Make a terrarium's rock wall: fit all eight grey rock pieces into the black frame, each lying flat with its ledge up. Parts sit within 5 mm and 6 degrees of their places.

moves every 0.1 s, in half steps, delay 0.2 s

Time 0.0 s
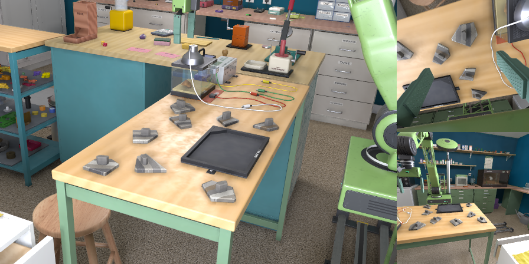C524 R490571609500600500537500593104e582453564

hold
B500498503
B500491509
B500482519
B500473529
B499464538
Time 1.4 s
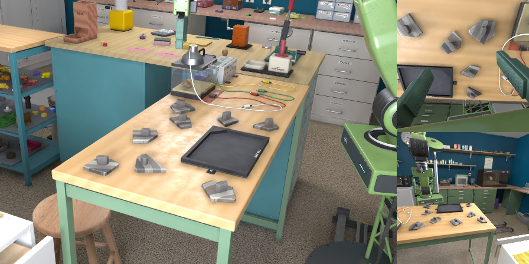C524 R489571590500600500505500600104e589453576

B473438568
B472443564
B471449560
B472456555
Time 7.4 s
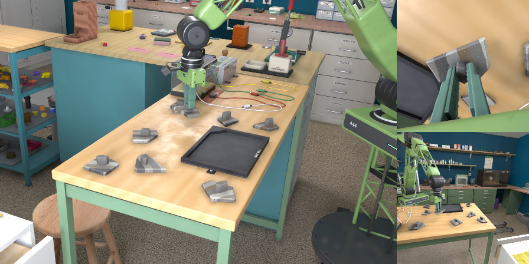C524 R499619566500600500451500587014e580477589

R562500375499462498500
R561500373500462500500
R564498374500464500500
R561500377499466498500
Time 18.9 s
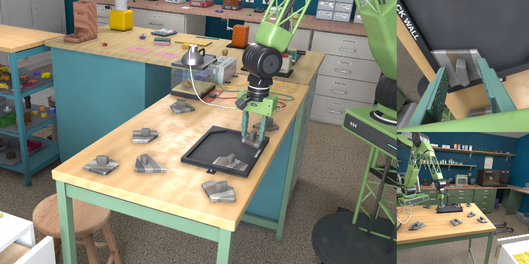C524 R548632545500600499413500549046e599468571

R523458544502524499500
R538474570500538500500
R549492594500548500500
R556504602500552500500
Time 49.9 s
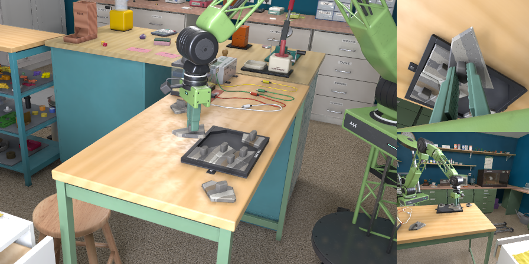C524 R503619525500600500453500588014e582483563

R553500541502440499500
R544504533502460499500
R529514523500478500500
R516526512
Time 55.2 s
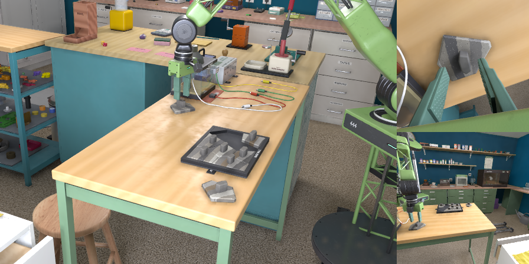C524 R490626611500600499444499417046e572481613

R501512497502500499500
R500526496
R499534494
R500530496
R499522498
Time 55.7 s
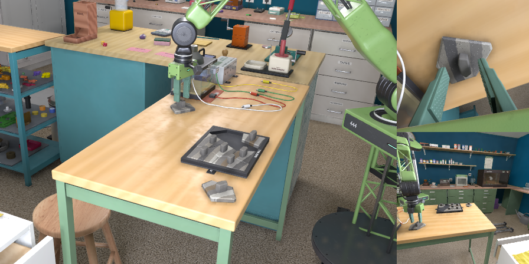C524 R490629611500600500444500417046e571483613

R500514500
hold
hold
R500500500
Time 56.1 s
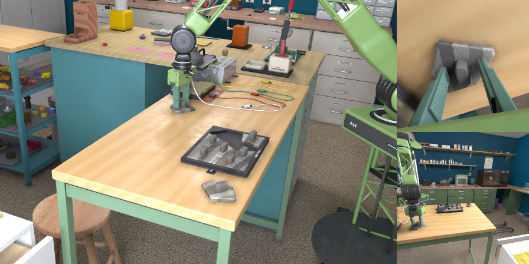C524 R490634610500600500444500417046e568485612

hold
R500500500500500500462
hold
hold
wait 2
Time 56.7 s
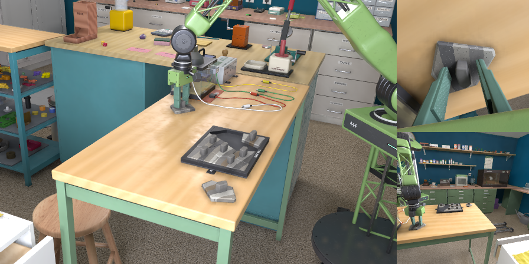C524 R490634610500600500444500417034e568485612

hold
R500498500
R500484500
R499466498
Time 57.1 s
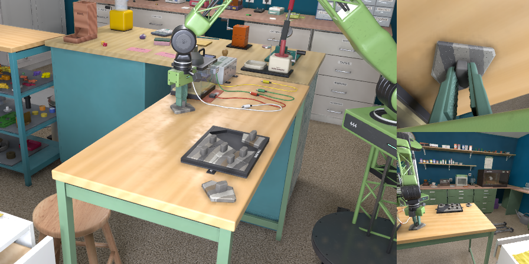C524 R490634610500600500444500417016e568485612

R505446493500506500500
R511438482500514500500
R527446459500532500500
R541468435500552500500
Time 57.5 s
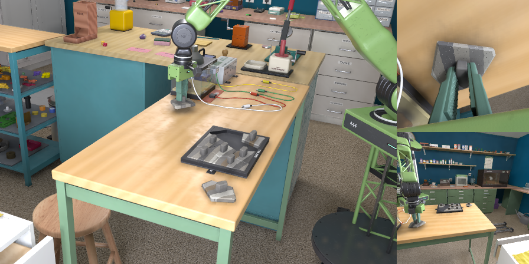C524 R491627610500600500443500418016e572482612

R549486421502562499500
R552496417502566499500
R554500416500566500500
R554498416500566500500
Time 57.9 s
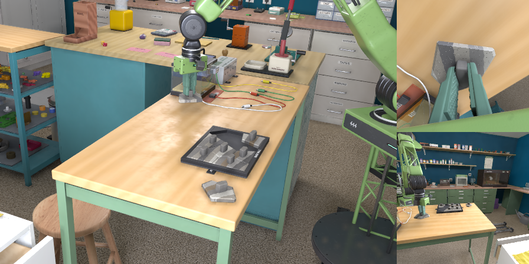C524 R498619597500600500419500442016e580475605

R554498416500568500500
R554500416499568498500
R555500418500568500500
R555500415500566500500
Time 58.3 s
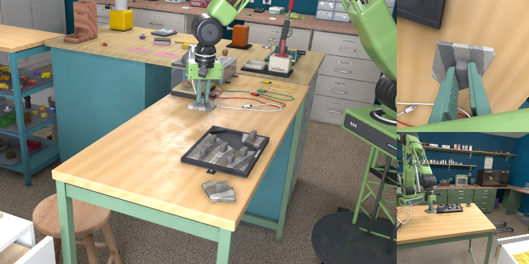C524 R510619579500600501401500488016e586471594

R558498407500562500500
R554502416499550498500
R539508436498530501500
R523520464498514501500
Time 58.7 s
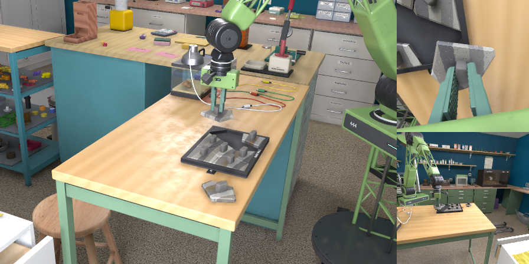C524 R522619560500600501407500536016e593468583

R512532484
R501538495
R500532500
R501520502
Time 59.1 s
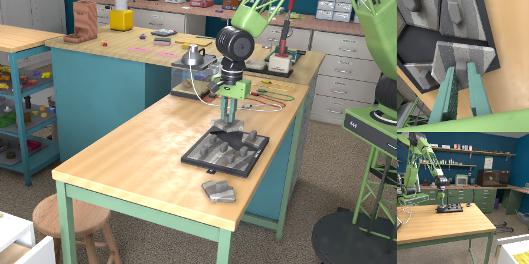C524 R528623551500600500413500550016e594469577

R498508501
hold
hold
hold
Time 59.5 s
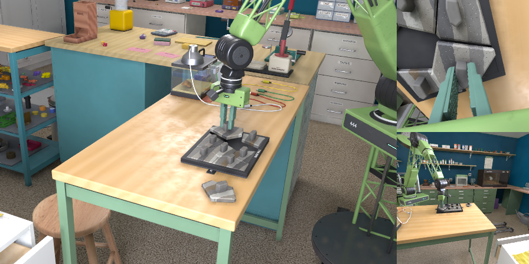C524 R528628551500600500413500550016e591472576

R503500501
R503504501
R502506499497502499500
R500508500
R500508500500500500500
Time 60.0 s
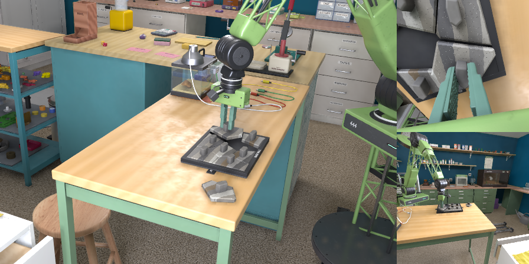C524 R528629551500600500413500550016e591472576

R500508500
R500510500
R500508500
R500508500
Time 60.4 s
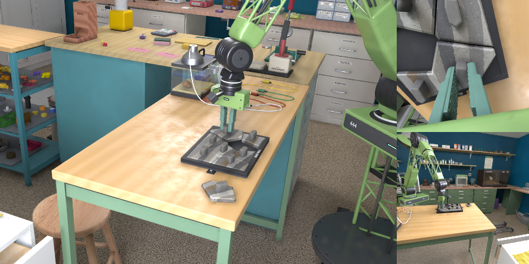C524 R528631551500600499413500550016e590473576

R500506500
R500506500
R500502500
hold
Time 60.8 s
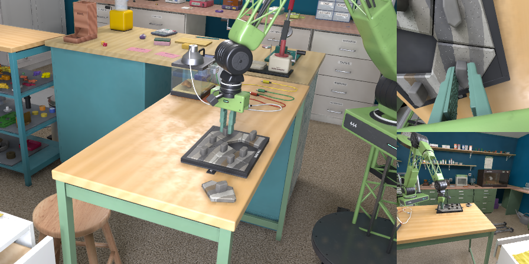C524 R528632551500600499413500550016e589474575

hold
R500500500500500500530
R500498500
hold
R500494500
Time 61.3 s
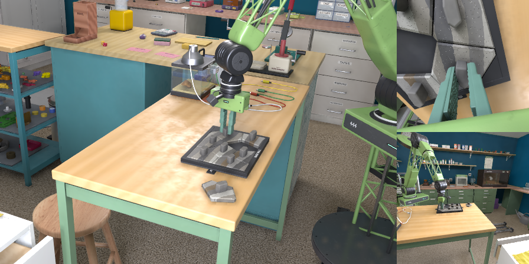C524 R528633551500600499413500550017e588474575

R500486500
R500476500
R500462491500502500500
R497452479500504500500
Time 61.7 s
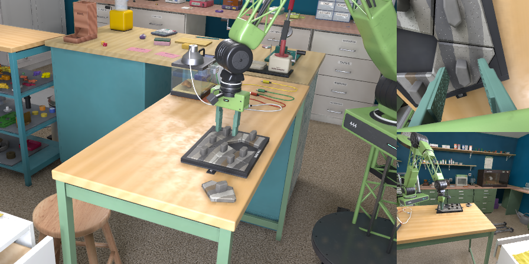C524 R528631551500600499413500550046e589473576

R496458449500510500500
R492476417500516500500
R489492389502520499500
R488498378500524500500
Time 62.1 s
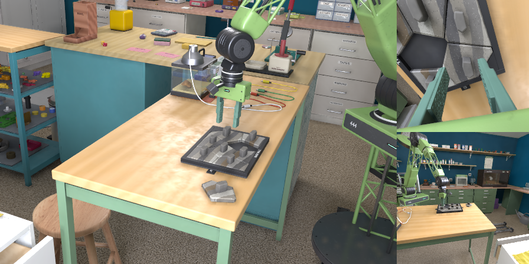C524 R527622545500600499415500553046e595469575

R487500372500526500500
R488500371500524500500
R488502371500524500500
R488502371498526501500
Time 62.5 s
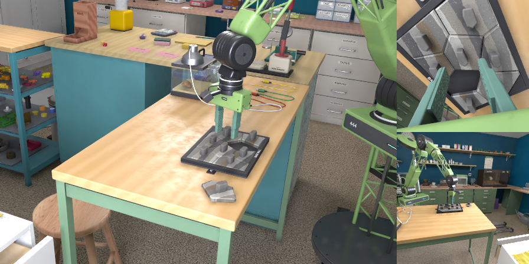C524 R525621520500600500426500567046e594475560

R487504372498524501500
R488508373498522501500
R488516387498518501500
R492520405500512500500
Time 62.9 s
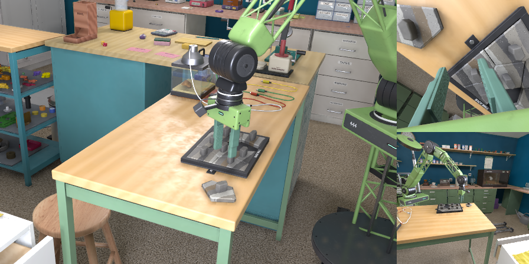C524 R522621492500600500439500580046e593484544

R493520439500506500500
R497516470
R500506491
R501502497
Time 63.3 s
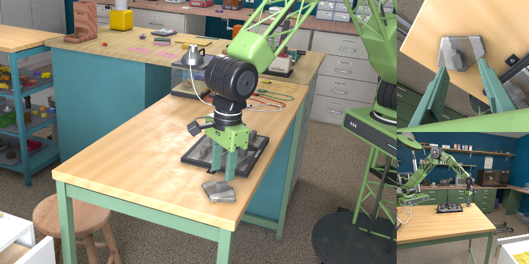C524 R520625472500600501448499585046e591493532

hold
hold
R498512501499502498500
R498526501
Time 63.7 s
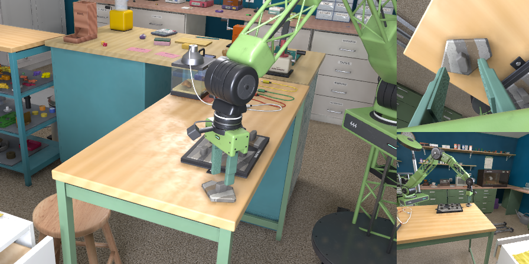C524 R520626470500600500448500585046e591494531

R498534501500502500500
R500532500498502501500
R500522500
R500514500
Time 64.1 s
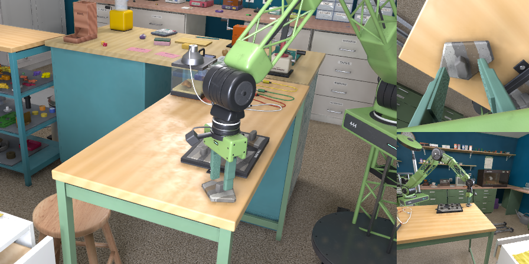C524 R520630471501600500449500586046e589497530

hold
hold
hold
R500500500500500500462
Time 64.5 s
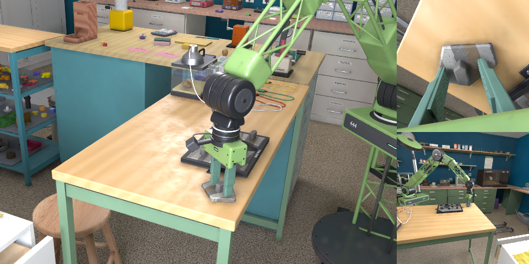C524 R520634470500600499449501586046e588498529

hold
hold
hold
hold
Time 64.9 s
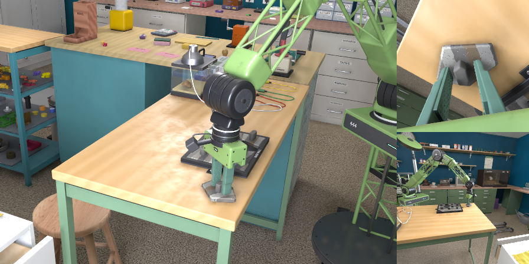C524 R520634470500600499449501586027e588498529

hold
R500496500
R500482500
R500464500501502502500
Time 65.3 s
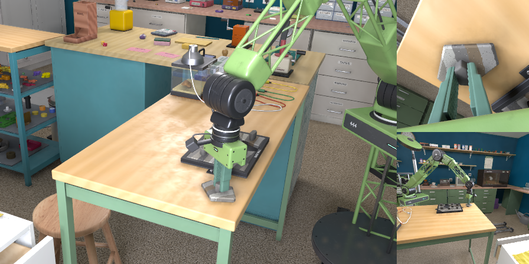C524 R520634471500600499449501586016e588498529

R500446504501506502500
R502440512503516501500
R508450530502536499500
R514466545500556500500
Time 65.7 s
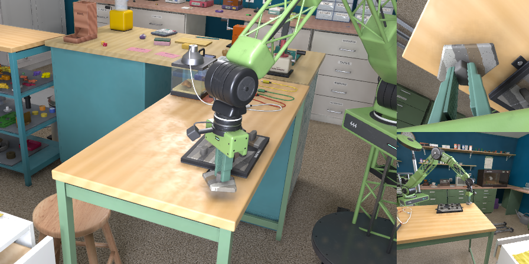C524 R520625471500600500452500588016e590494531

R517484557500572500500
R520494563500582500500
R519500565502586499500
R520500567502586499500
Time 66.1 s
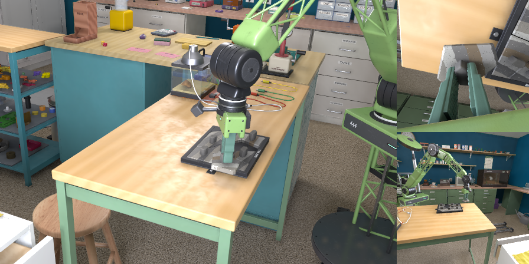C524 R523619481500600500495500600016e594487538

R519500570500588500500
R521498569500590500500
R522498570500590500500
R521500569500590500500
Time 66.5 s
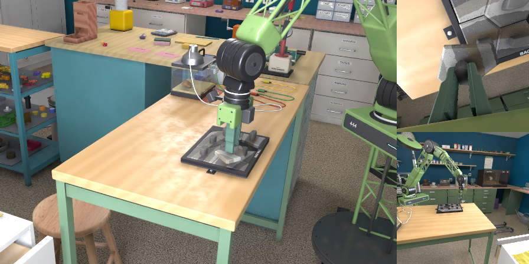C524 R527619496500600500557500582016e596480546

R522498570502590499500
R519500570502590499500
R519500570500590500500
R521500569500590500500
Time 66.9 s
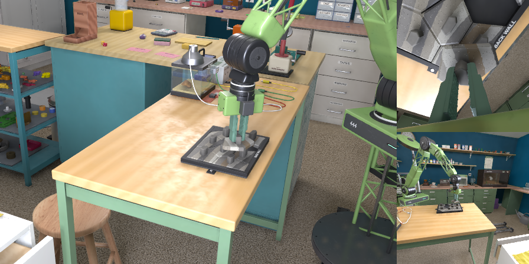C524 R532619511500600500596500528016e599474555

R521498569500582500500
R519500565502570499500
R515504554502548499500
R509510536500526500500
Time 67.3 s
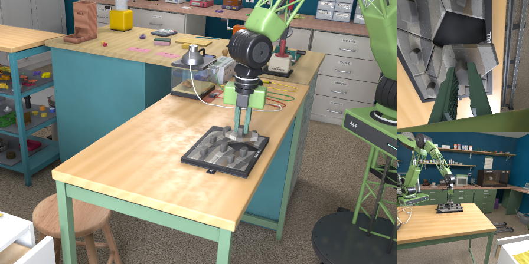C524 R536619526500600500594500466016e601469563

R506524519500510500500
R502536508
R500536500
R500528500
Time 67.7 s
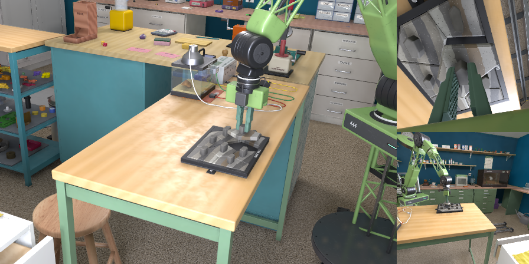C524 R538623533500600500586500449016e601468567

R500516500
hold
hold
hold
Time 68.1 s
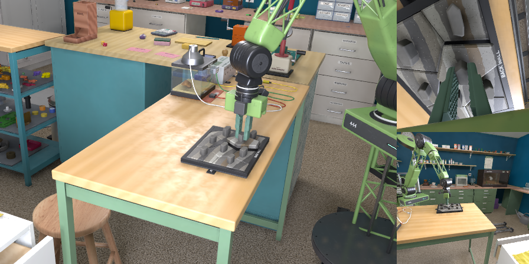C524 R538629533500600500586500450016e597471565

hold
R500502500
R498506501501498502500
R498508501
R500508500501500502500
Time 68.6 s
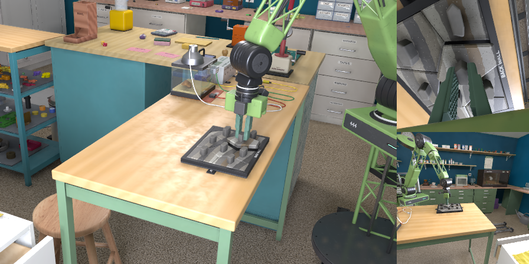C524 R538629533500600500587500450016e597471565

R500508500
R500508500
R500508500
R500508500
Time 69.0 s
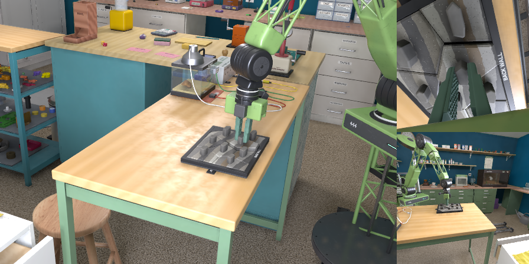C524 R538631533499600501587501450016e596472564

R500508500
R500508500
hold
hold
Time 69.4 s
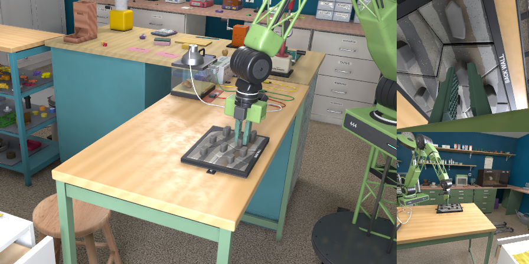C524 R538632533499600501587501450016e595473564

R500500500500500500530
hold
R500498500
R500494500
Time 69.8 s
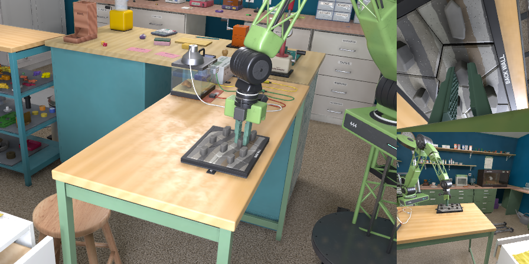C524 R538633533499600500587501450019e595473563

R500486500
R500476500
R498456497
R491434489
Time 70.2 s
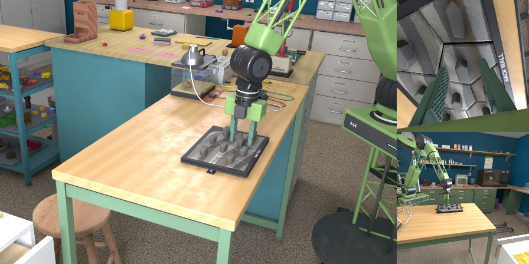C524 R538631533499600500587501450046e595473564

R475416473
R460410458
R448406445
R443406436
